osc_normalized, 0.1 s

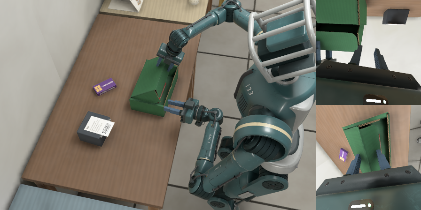R 505 -201 963, 34 -1 -94, -94 1 -34, 45. L 425 -4 947, 99 -8 -9, 9 98 19, 34. Base. Camera 168 845 2222, 19 -54 -82, -96 -29 -3

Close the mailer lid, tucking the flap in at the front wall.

[-0.026, 0.002, -0.052, 0.003, -0.105, 0.000, 0.21, 0.001, 0.042, 0.007, 0.106, 0.030, -0.038, 0.38, 0.000, 0.000, 0.000]
